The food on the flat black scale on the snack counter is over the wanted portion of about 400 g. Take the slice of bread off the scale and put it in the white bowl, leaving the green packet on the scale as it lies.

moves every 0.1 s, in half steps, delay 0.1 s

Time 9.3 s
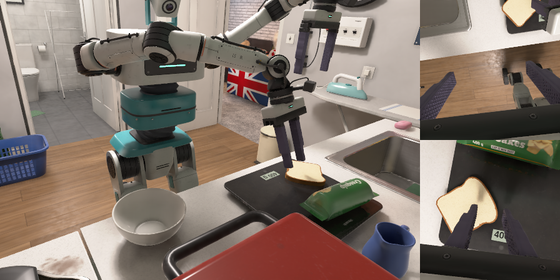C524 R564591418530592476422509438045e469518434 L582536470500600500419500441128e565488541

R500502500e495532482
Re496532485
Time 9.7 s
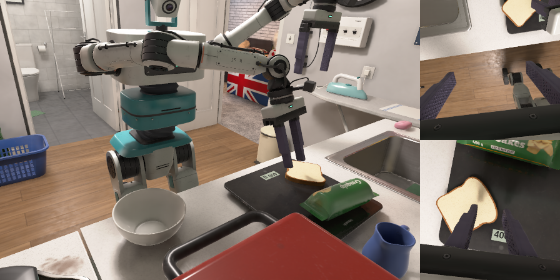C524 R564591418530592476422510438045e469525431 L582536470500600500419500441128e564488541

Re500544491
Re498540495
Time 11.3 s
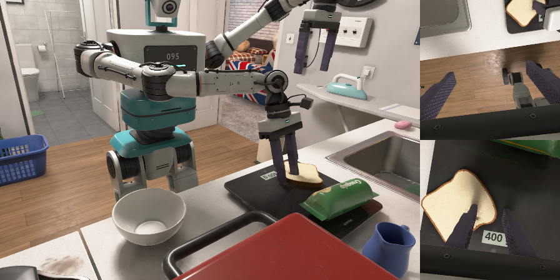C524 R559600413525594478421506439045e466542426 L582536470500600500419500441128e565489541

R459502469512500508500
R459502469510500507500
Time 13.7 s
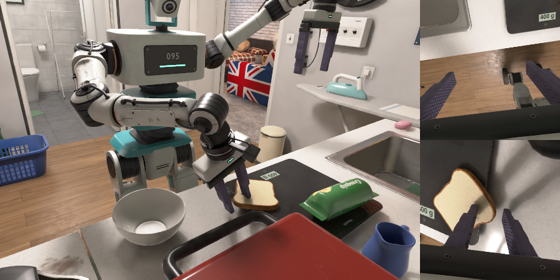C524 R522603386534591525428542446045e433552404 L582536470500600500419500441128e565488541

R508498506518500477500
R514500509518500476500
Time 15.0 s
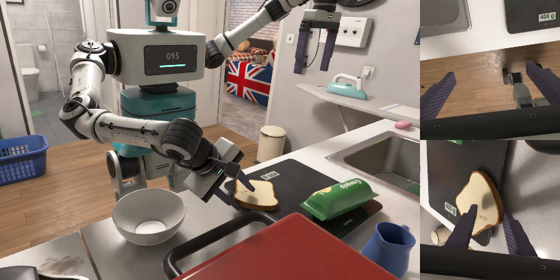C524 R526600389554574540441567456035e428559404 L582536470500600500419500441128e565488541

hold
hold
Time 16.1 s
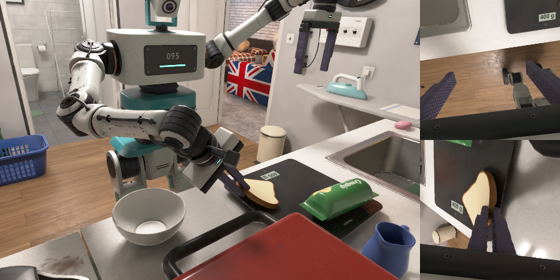C524 R525591388554574539440567456008e426555403 L582536470500600500419500441128e565488541

R473422491
R480448495
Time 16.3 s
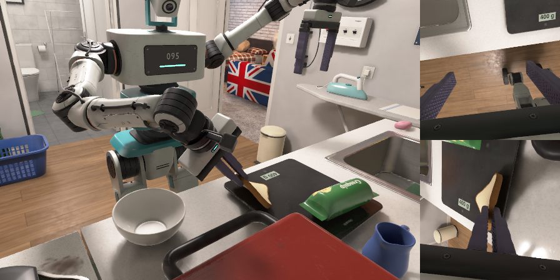C524 R522582387554574539440567456007e425552401 L582536470500600500419500441128e565488541

hold
hold
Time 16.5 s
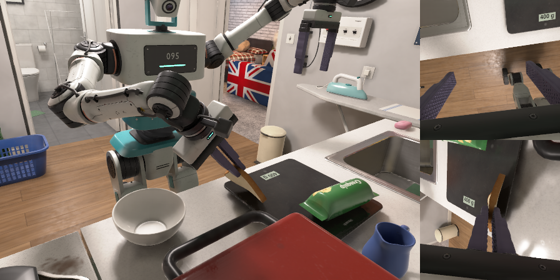C524 R521580387554574539440567456007e424551401 L582536470500600500419500441128e565489541

R500500500
R492488498
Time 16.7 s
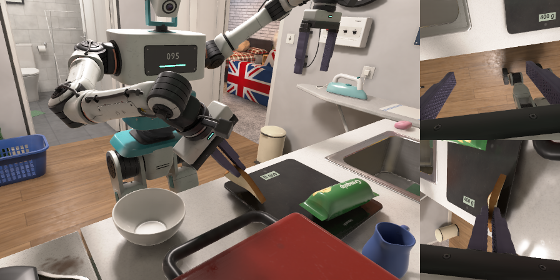C524 R521580387554574540440567456007e424551401 L582536470500600500419500441128e565489541

R474462490
R454442480
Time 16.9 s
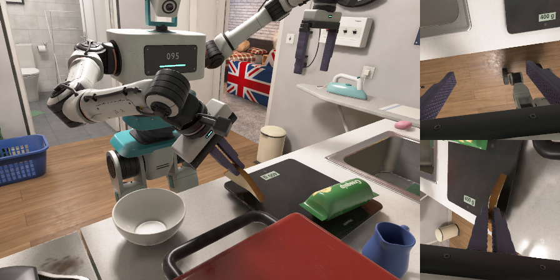C524 R518577386554574540440567456007e423549401 L582536470500600500419500441128e565488541

R439442475
R430454475
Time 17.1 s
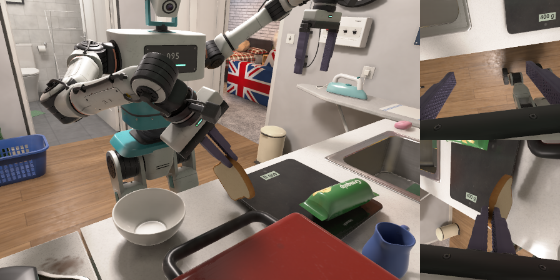C524 R512570384554574539440567456007e419547399 L582536470500600500419500441128e565488541

R423470472
R421484471
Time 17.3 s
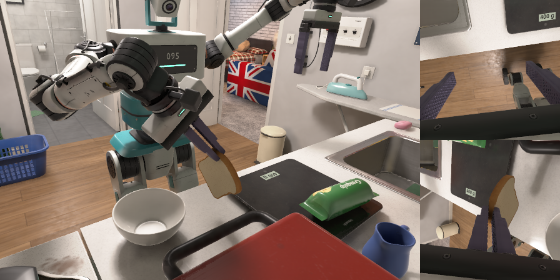C524 R503566380554574539440567456007e414546399 L582536470500600500419500441128e565489541

R430496475
R443504479
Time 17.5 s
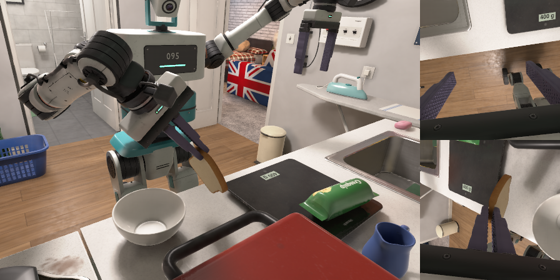C524 R495566377554574539441567456007e409546398 L582536470500600500419500441128e565489541

R460506485
R476506491
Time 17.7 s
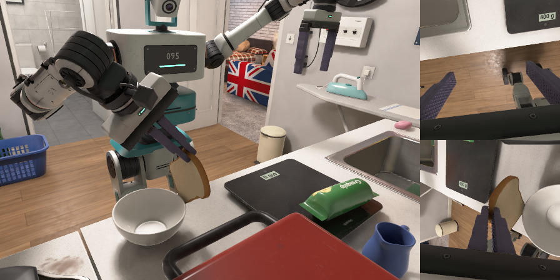C524 R491566376554574539441567456007e406546398 L582536470500600500419500441128e565489541

hold
hold
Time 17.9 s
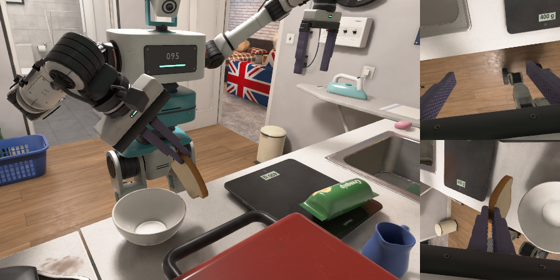C524 R489567375554574540441567456007e405547398 L582536470500600500419500441128e565489541

hold
hold
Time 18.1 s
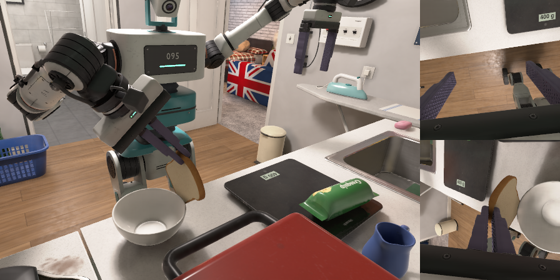C524 R489567375554574540440567456007e405546398 L582536470500600500419500441128e565489541

hold
hold
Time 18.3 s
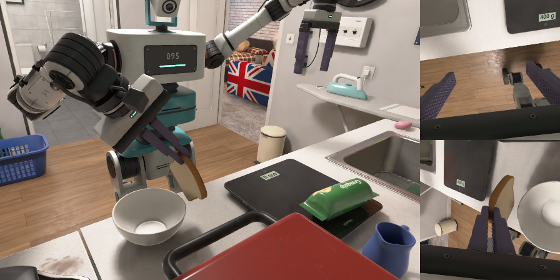C524 R489567375554574540440567456007e405546398 L582536470500600500419500441128e565488541

hold
hold
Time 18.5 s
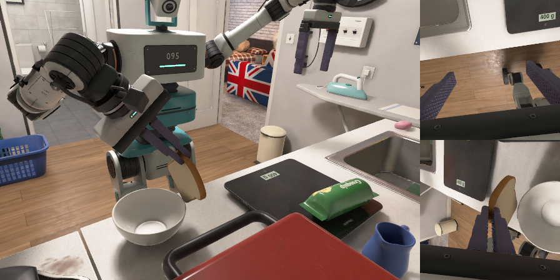C524 R489567375554574540440567456007e405546398 L582536470500600500419500441128e565488541

hold
hold
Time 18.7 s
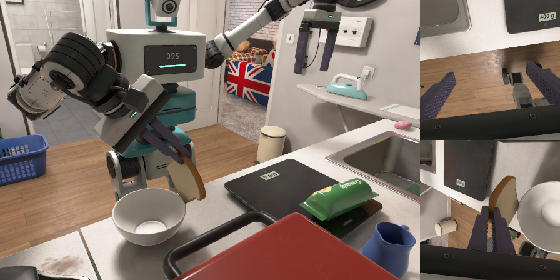C524 R489567375554574540440567456007e405546398 L582536470500600500419500441128e565488541

hold
hold
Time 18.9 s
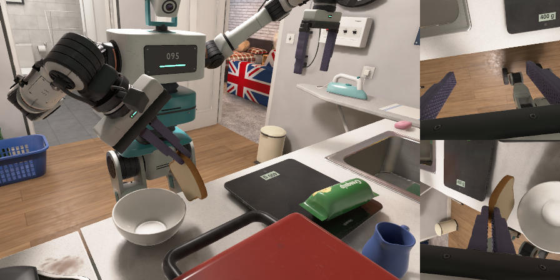C524 R489567375554574540440567456007e405546398 L582536470500600500419500441128e565488541

hold
hold
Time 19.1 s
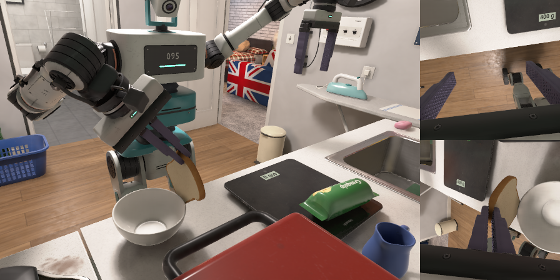C524 R489567375554574540440567456007e405546398 L582536470500600500419500441128e565488541

hold
hold
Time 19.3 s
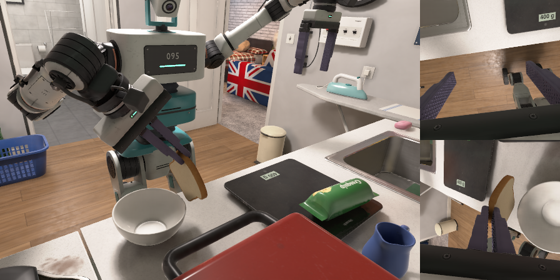C524 R490567375554574540440567456007e405546398 L582536470500600500419500441128e565488541

hold
hold
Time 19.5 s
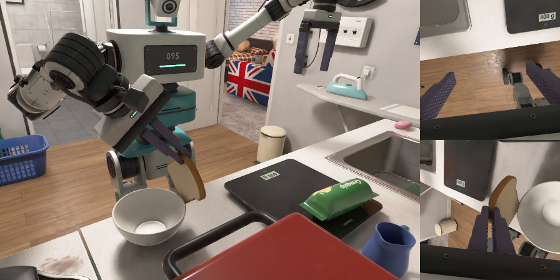C524 R490567375554574540440567456007e405546398 L582536470500600500419500441128e565488541

hold
hold
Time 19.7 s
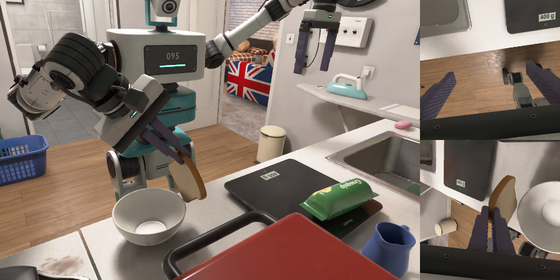C524 R490567375554574540440567456007e405546398 L582536470500600500419500441128e565488541

hold
hold
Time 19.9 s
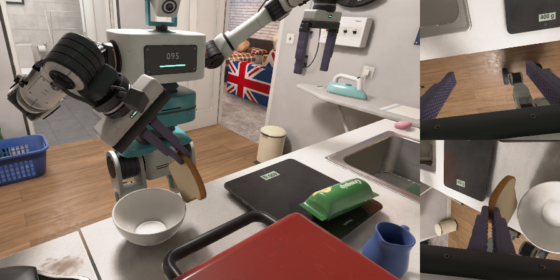C524 R490567375554574540440567456007e405546398 L582536470500600500419500441128e565488541

hold
hold
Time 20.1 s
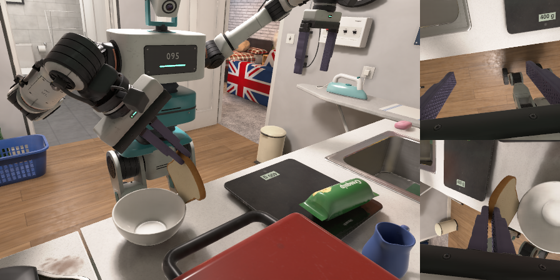C524 R489567375554574540440567456007e405546398 L582536470500600500419500441128e565488541

hold
R486502493
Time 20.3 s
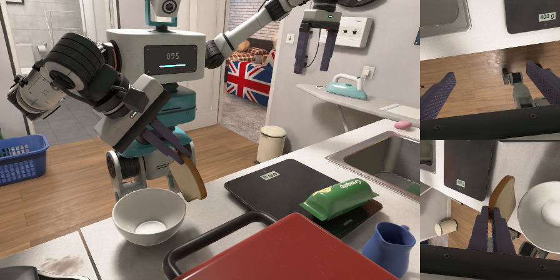C524 R489567375554574540440567456007e405546398 L582536470500600500419500441128e565488541

R469506485e483496498
R457516475e479496499
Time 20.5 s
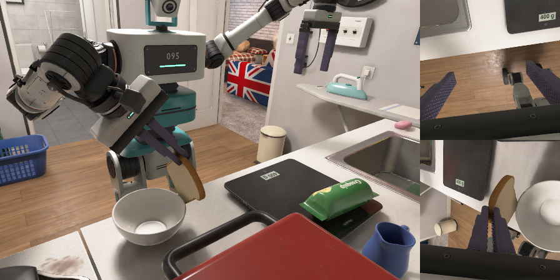C524 R486568374554574540440567456007e403546398 L582536470500600500419500441128e565489541

R450526465499500502500e482498500
R448538461497500505500e487500500
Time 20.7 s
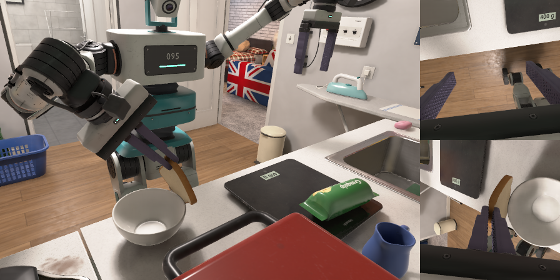C524 R481570370554575540440567455007e401546399 L582536470500600500419500441128e565489541

R449546462493500510500
R452556466488500516500
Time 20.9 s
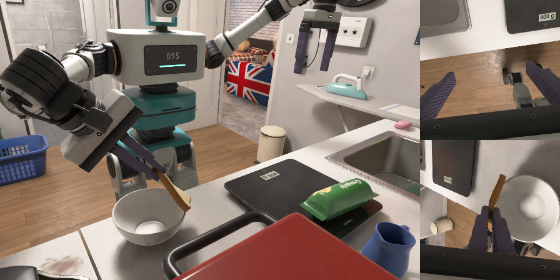C524 R475575366551577538438564454007e400546399 L582536470500600500419500441128e565489541

R457562468485500522500
R464562474482500523500
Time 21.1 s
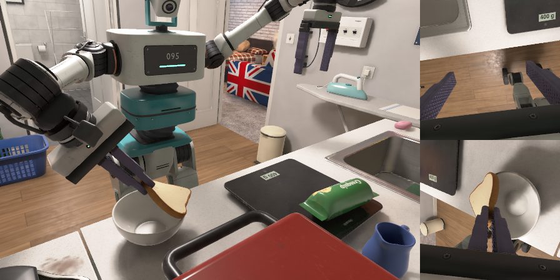C524 R471582362545583534433556451007e399547399 L582536470500600500419500441128e565489541

R472562480482500523500
R482558487483500521500
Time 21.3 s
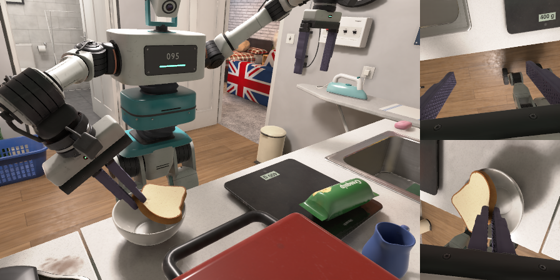C524 R467589360538588528429547447007e398548399 L582536470500600500419500441128e565489541

R490550493487500518500
R497534496489500513500
